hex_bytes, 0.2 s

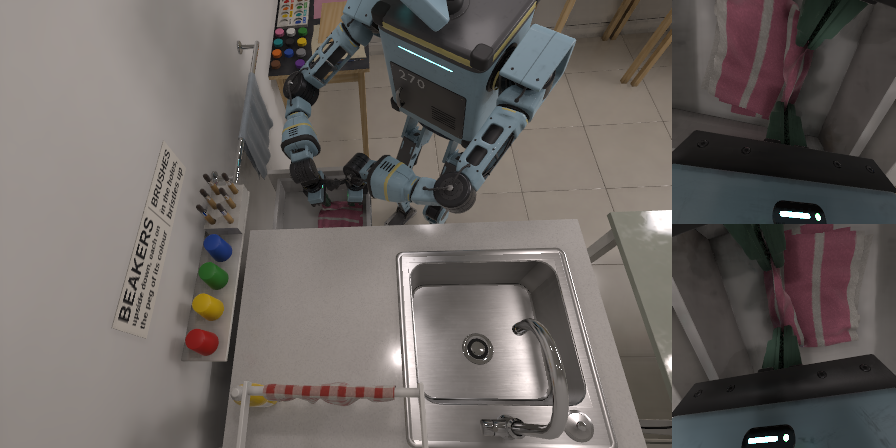R -162 1167 676, 23 97 0, 0 0 -100, 3. L -71 1164 670, -15 99 -1, -1 0 100, 3. Base. Camera 1975, -10 89 45, 99 11 0

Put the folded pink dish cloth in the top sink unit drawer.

7FC7BD80D800800800F877FC83780E800800800F7B800800800
